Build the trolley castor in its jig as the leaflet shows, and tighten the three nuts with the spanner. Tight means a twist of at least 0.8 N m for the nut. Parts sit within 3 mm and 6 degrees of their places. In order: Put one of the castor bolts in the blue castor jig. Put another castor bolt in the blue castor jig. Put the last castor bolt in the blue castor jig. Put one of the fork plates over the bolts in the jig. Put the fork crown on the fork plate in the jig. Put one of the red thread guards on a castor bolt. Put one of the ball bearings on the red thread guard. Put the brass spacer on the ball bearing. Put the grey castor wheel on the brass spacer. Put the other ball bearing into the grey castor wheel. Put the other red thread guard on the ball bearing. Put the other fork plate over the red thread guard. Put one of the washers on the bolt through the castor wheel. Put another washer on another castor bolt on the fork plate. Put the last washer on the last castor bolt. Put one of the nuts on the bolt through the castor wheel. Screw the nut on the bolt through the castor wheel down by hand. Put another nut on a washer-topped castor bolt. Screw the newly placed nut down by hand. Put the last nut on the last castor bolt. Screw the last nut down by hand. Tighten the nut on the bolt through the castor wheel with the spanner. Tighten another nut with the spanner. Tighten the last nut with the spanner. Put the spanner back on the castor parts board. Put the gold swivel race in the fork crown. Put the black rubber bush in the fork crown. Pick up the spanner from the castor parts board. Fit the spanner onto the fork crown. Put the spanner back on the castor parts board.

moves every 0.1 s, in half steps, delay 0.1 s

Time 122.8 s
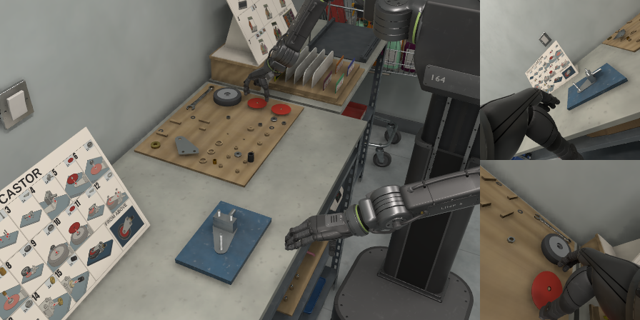C537 R513721631500600500419500559070t513498605i520581606m505580606r491534556l482533550e574616631 L537704441471596503595529490080t513510603i518411604m503410605r489410602l476412586e642646443

Rt500493499i498506499m499508500r496537545l497520538
Rt500495499i499505499m499507500r498557533l492548532
Rl494550513
Rl497530498
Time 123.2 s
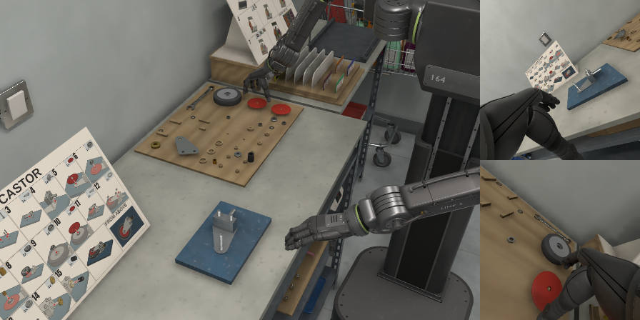C537 R513721631500600500419500559080t513490603i518589604m504589606r489577604l477565592e574616631 L537704441471596503595529490080t513510603i518411604m503410605r489410602l476412586e642646443

Rr501507498l500512496
R503502500t500502501i500497501m500497500r500500499
R501518501t500504501m500499500r500497499
R500534500t500517503i499491502m500495500
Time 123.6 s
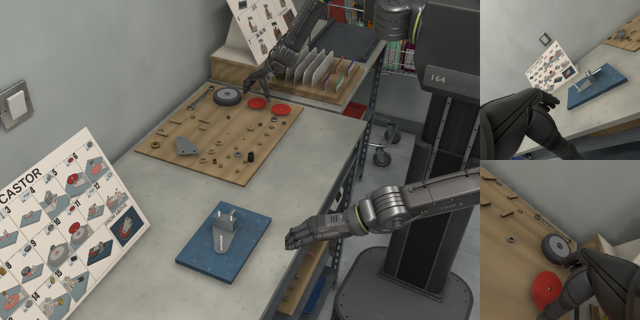C537 R513722631500600500419500559080t513491604i518588605m504588606r490588602l476585587e574616631 L537704441471596503595529490080t513510603i518411604m503410605r489410602l476412586e642646443

R499536501t500501501i500498501m499500500r500499500
R500526500t500509502i500494501m500497500
R500516500t500494499i500503500m500499500
R503510500m500499500
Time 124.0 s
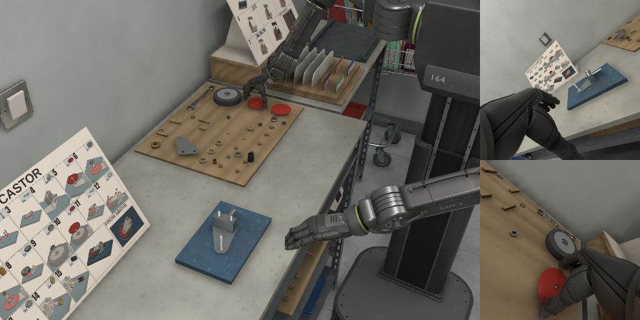C537 R513727631500600500419500559071t512500606i518581606m503586606r490586602l476585587e573621631 L537704441471596503595529490080t513510603i518411604m503410605r489410602l476412586e642646443

R503506500
Rt500497499
hold
hold
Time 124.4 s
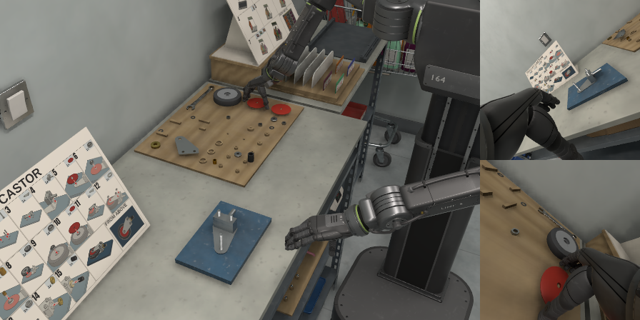C537 R513729631500600500419500559079t512494604i518586605m503585606r490586602l476585587e572623631 L537704441471596503595529490080t513510603i518411604m503410605r489410602l476412586e642646443

hold
Rt500506500i500495500m500496500r500495500l500496502
hold
Rt500505500i500495500m500496500r500495500
Rt500505500i500496500m500496500r500495500l500497501
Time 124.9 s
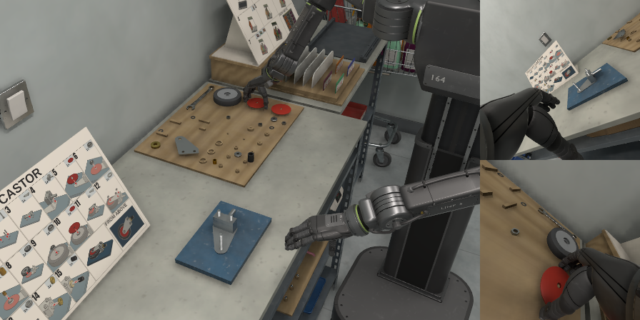C537 R513729631500600500419500559070t512499604i517581605m503582606r490582602l476582589e572623631 L537704441471596503595529490080t513510603i518411604m503410605r489410602l476412586e642646443

Rt500505500i500495500m500496500r500495500
Rt500505500i500495500m500495500r500495500
Rt500501500i500495500m500495500r500495500l501494502
Ri500501500m500495500r500495500l501490502
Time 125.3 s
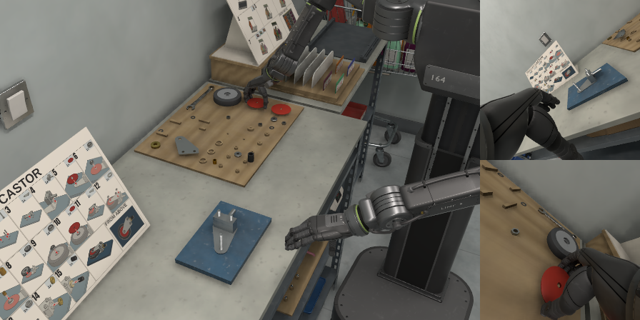C537 R513729631500600500419500559062t513502604i517576605m503577606r490575602l476579590e572623631 L537704441471596503595529490080t513510603i518411604m503410605r489410602l476412586e642646443

Rt500505500i500499500m500501499l500495501
hold
Rm500502500l500502500
Rm500499500r500499500
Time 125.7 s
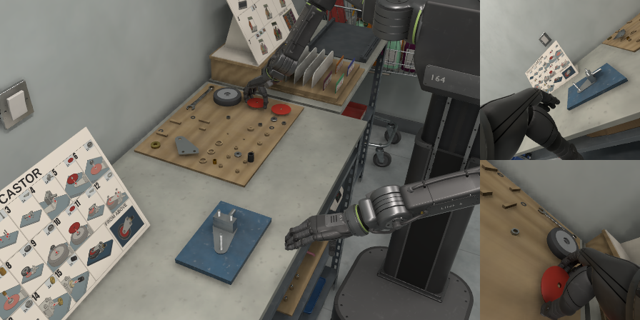C537 R513729631500600500419500559062t513502604i518576605m503578605r490573602l477573591e572623631 L537704441471596503595529490080t513510603i518411604m503410605r489410602l476412586e642646443

hold
Rm500499500r500499500
R501492501
R501478501
R502460493500498500500
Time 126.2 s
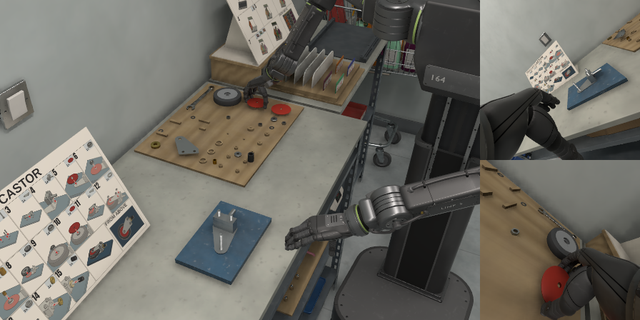C537 R513728631500600500419500559062t513502604i518576605m503577605r489573602l477573592e572623631 L537704441471596503595529490080t513510603i518411604m503410605r489410602l476412586e642646443

R501444480500492500500
R497444452500484500500
R490456413500478500500
R482472380500472500500t499504500
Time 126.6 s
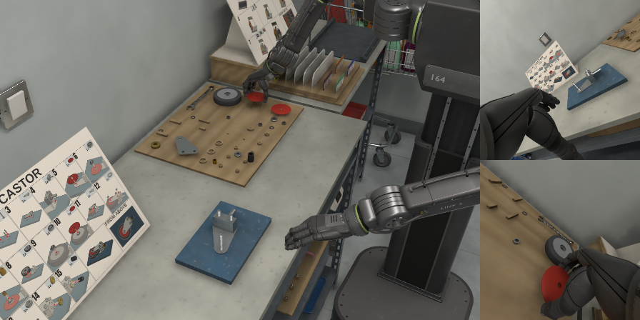C537 R512720627500600500417500556062t513502604i518576605m503577605r489573602l477573592e573616631 L537704441471596503595529490080t513510603i518411604m503410605r489410602l476412586e642646443

R476484361500470500500
R478488354499470501500
R479488353499470501500
R482486353499470501500
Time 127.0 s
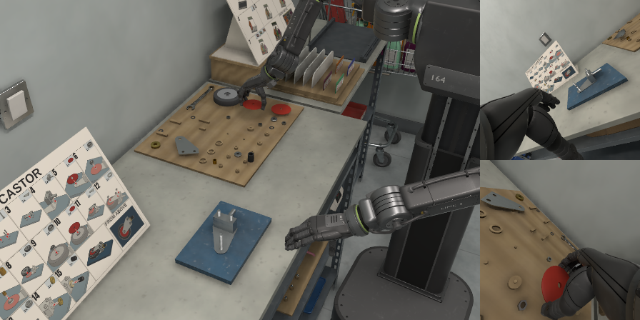C537 R508717605500600501409500540062t513502604i518576605m503577605r489573602l477573592e566615628 L537705441471596503595529490080t513510603i518411604m503410605r489410602l476412586e642646443

R484488352500470500500
R484490352500470500500
R482490350500470500500
R481488351499470499500
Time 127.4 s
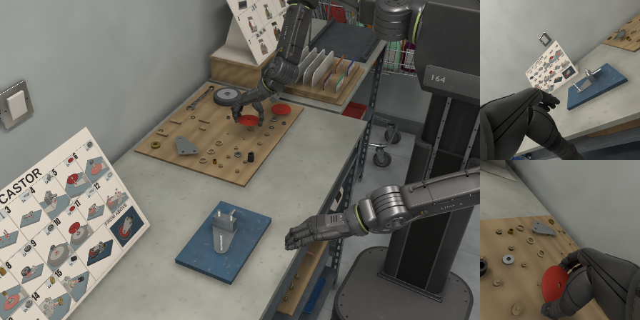C537 R505715578499600501403499523062t512502604i518576605m503577605r489573602l477573592e553619621 L537704441471596503595529490080t513510603i518411604m503410605r489410602l476412586e642646443

R482486353497470500500
R481486354497470500500
R479486353499470501500
R479488353500470500500
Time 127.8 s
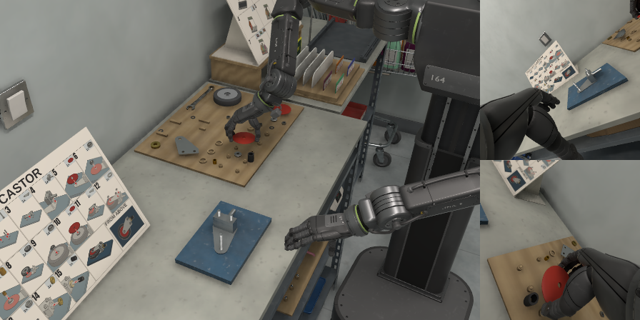C537 R501713552500600500400500505062t512502604i518576605m503577605r489573602l477573592e539623609 L537705441471596503595529490080t513510603i518411604m503410605r489410602l476412586e642646443

R479490353500470500500
R479490353499470501500
R479488353499470501500
R479486353499470501500e455510388
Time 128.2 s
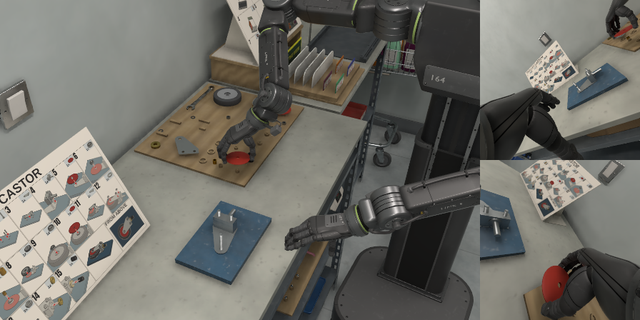C537 R497712526500600501401500487062t512502604i518576605m503577605r489573602l477573592e527627592 L537705441471596503595529490080t513510603i518411604m503410605r489410602l476412586e642646443

R479486353499470501500
R477484353499470501500
R477486353499470501500
R478486351499470501500
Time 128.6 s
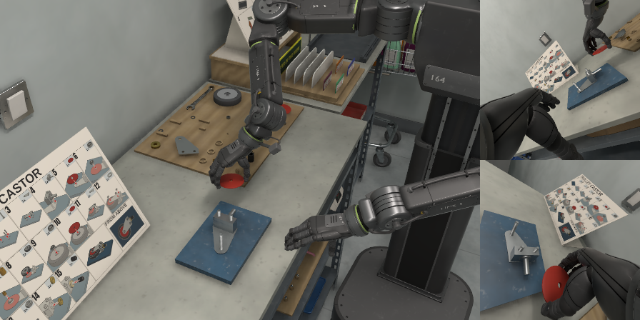C537 R493710499500600501405500469062t512502604i518576605m503577605r489573602l477573592e520628573 L537705441471596503595529490080t513510603i518411604m503410605r489410602l476412586e642645443

R481488351499470501500e495504374
R483494363499472501500e503506377
R483506381499476501500e511512386
R487520416499482501500
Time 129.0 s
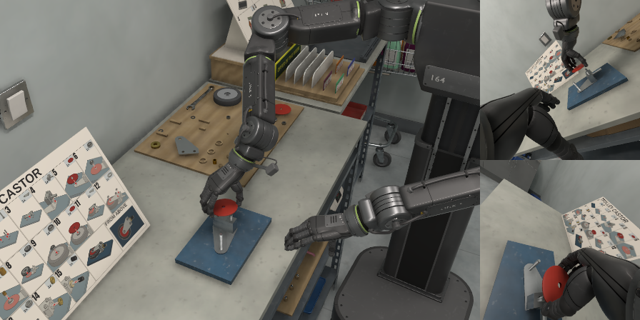C537 R489708473500600501412501452062t512502604i518576605m503578605r489573602l477573592e519629551 L537705441471596503595529490080t513510603i518411604m503410605r489410602l476412586e642645443

R492534451
R497532481497496503500
R500520497
R501506501
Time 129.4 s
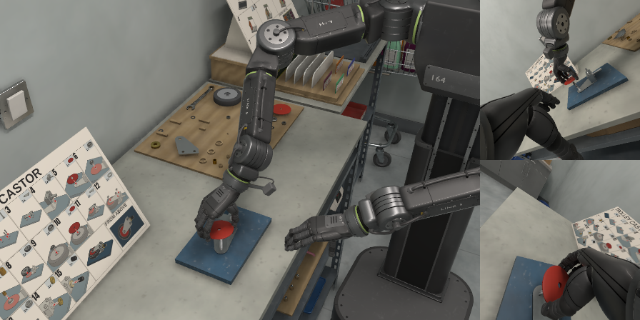C537 R488713461500600501417501445062t512502604i518576605m503578605r489573602l477573592e521633539 L537705441471596503595529490080t513510603i518411604m503410605r489410602l476412586e642645443

hold
hold
hold
hold
hold
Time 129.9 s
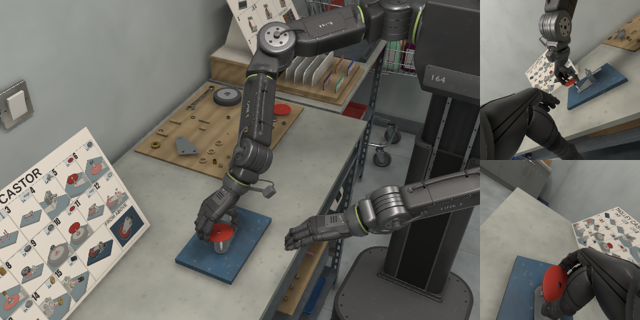C537 R487714461500600500417500445062t512502604i518576605m503578605r489573602l477573592e522634539 L537705441471596503595529490080t513510603i518411604m503410605r489410602l476412586e642645443

hold
hold
hold
R504496502
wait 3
R508500501514500507500
R514502501523500514500
R514502498522500513500
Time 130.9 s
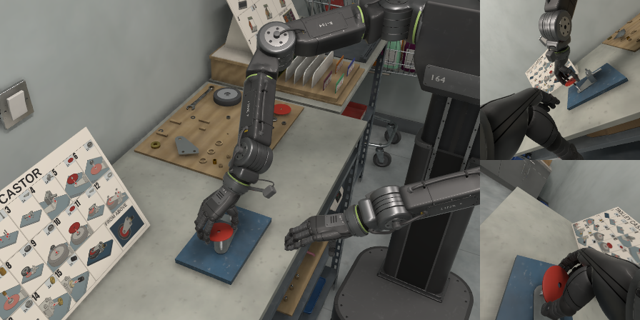C537 R488714461499600502417500445062t512502604i518576605m503578605r489573602l477573592e522634539 L537705441471596503595529490080t513510603i518411604m503410605r489410602l476412586e642645443

R510500499
hold
hold
hold
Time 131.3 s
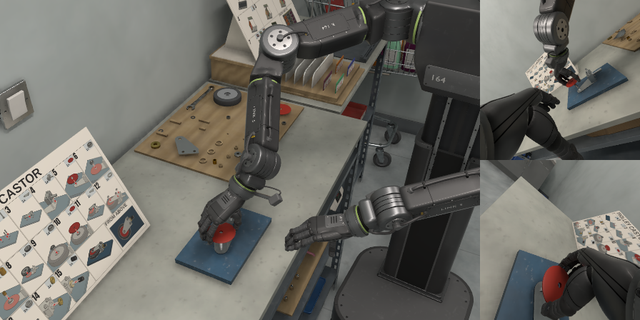C537 R489715461493599511417501445062t512502604i518576605m503578605r489573602l477573592e523634535 L537705441471596503595529490080t513510603i518411604m503410605r489410602l476412586e642645443

hold
hold
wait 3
R501498501
hold
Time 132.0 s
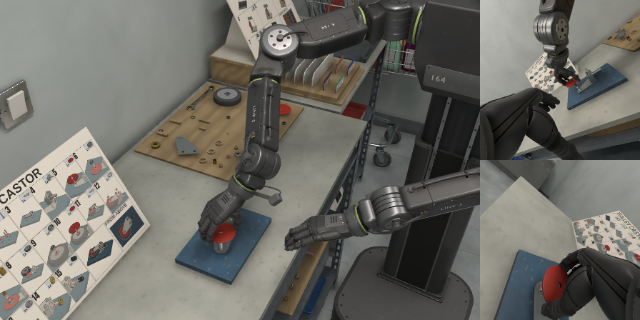C537 R489715461493599511417501445062t512502604i518576605m503578605r489573602l477573592e523634535 L537705441471596503595529490080t513510603i518411604m503410605r489410602l476412586e642645443

R503500500
R503502500
R504504502
R504504502
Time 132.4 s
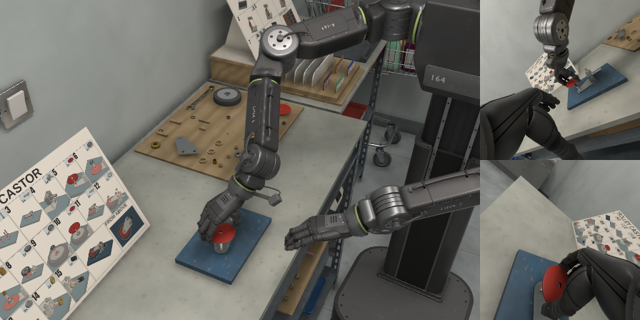C537 R489715461493599511417501445062t512502604i518576605m503578605r489573602l477573592e523634535 L537705441471596503595529490080t513510603i518411604m503410605r489410602l476412586e642645443

R504506502
R503508500
R503512500
R503516500
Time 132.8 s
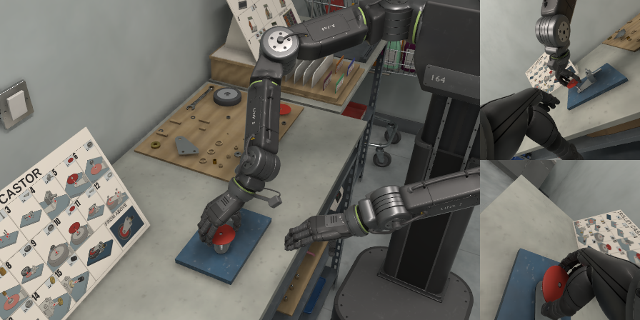C537 R489717461493599511417501445062t512502604i518576605m503578605r489573602l477573592e523635534 L537705441471596503595529490080t513510603i518411604m503410605r489410602l476412586e642645443

R504522502
R504528502
R504532502
R501528501
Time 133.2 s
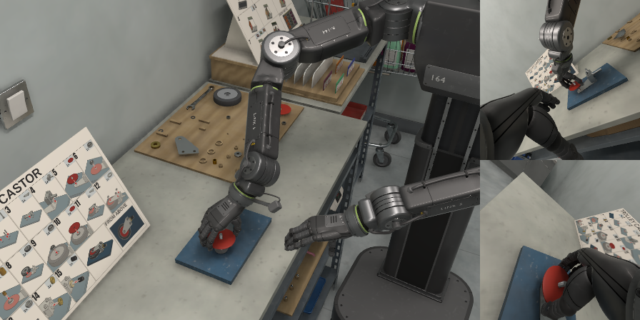C537 R489721461493599511417501445062t512502604i518576605m503578605r489573602l477573592e524637533 L537705441471596503595529490080t513510603i518411604m503410605r489410602l476412586e642645443

R503526503e509514486
R503520503e508510485
R503514503
hold
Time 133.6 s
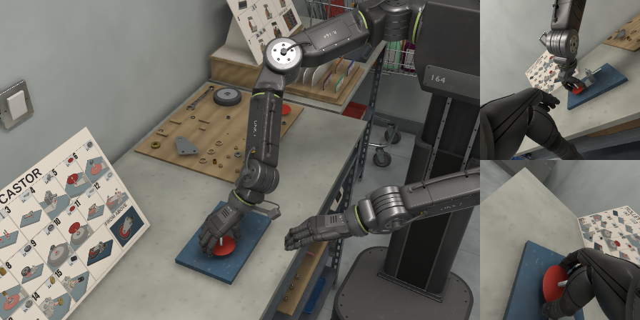C537 R489726461493599511417501445061t512502604i518576605m503578605r489573602l477573592e525640531 L537705441471596503595529490080t513510603i518411604m503410605r489410602l476412586e642645443

R504502502
hold
Rt501504501i499498500r501499500
hold
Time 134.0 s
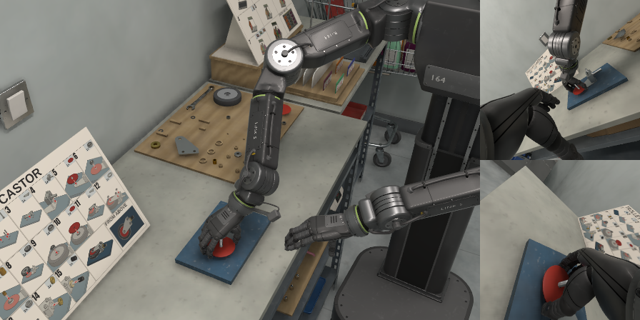C537 R489727461493599511417501445062t512502604i518576605m503578605r489573602l477573592e526640531 L537705441471596503595529490080t513510603i518411604m503410605r489410602l476412586e642645443

Rt500503500i500499500
Rt499501500r499500500
Rt499499499i500501500m500501500
Rt499499500i500502500m500502500r500502500l500501500
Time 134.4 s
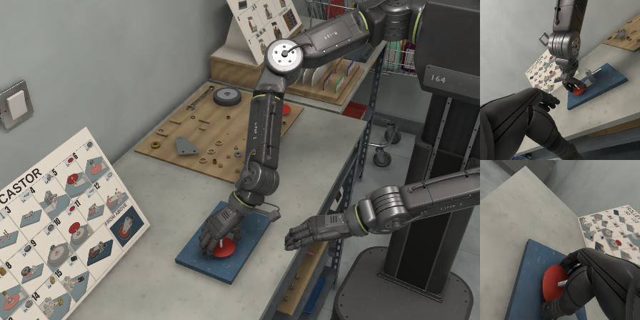C537 R489727461493599511417500445062t513502604i517576605m503578605r490573602l477573592e526640531 L537705441471596503595529490080t513510603i518411604m503410605r489410602l476412586e642645443

Rt500498500i500503500m500503500r500503500l500503500
Rt500497500i500503500m500503500r500503500
Rt500494500i500506500m500505500r500507500l500506498
Rt500492500i500506500m500507500r500509500l500509496
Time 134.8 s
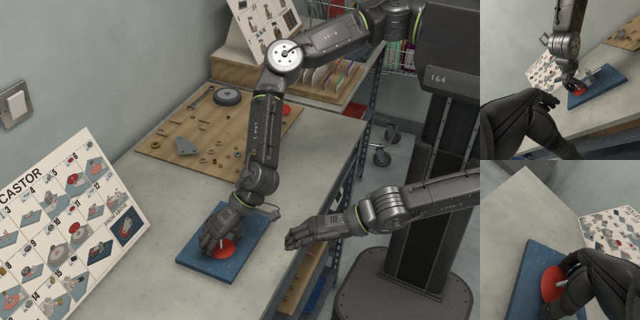C537 R489727461493599511417501445067t513500604i517579605m503581605r489576602l477576591e526640531 L537705441471596503595529490080t513510603i518411604m503410605r489410602l476412586e642645443

Ri500506500m500504500r500508500
Rt500498500i500503500
hold
Ri500499500
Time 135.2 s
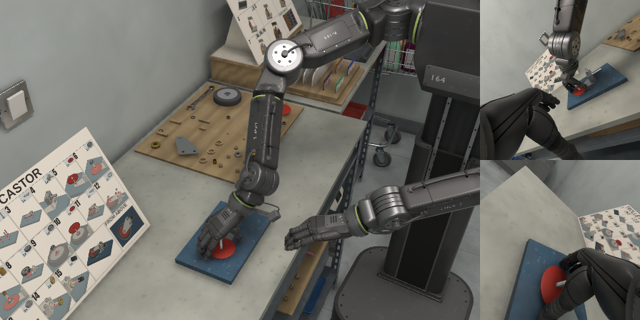C537 R489727461493599511417501445080t513492604i517587605m503586605r489585602l477583588e526640531 L537705441471596503595529490080t513510603i518411604m503410605r489410602l476412586e642645443

Rt500501500
hold
hold
hold
R503482500
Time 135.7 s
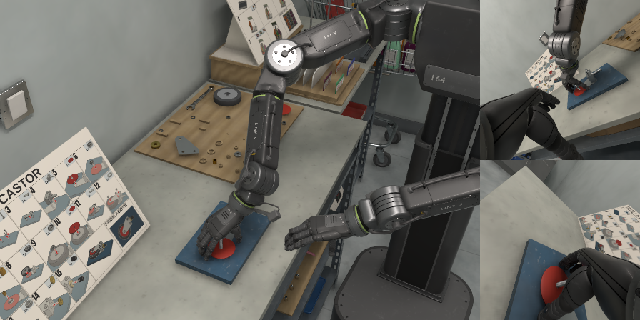C537 R489727461493599511417501445080t513493604i517586605m503586605r489586602l477584588e526640531 L537705441471596503595529490080t513510603i518411604m503410605r489410602l476412586e642645443

R504462502
R504434502
R505414509
R515412535497504500500
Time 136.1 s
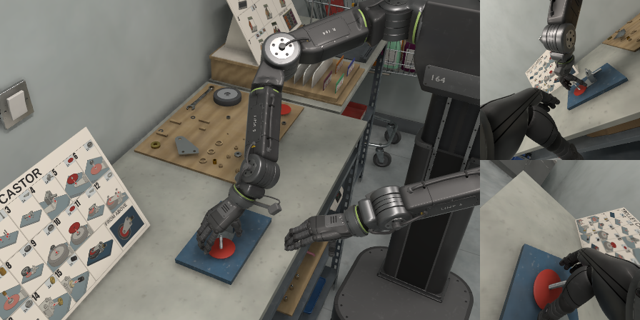C537 R489720461493599511417500445080t513493604i517586605m503586605r489586602l477584588e524637533 L537705441471596503595529490080t513510603i518411604m503410605r489410602l476412586e642645443

R524426570496508498500e475452586
R532454605495512497500e478464608
R537480630493512495500e486478627
R539498641492514497500e496490632
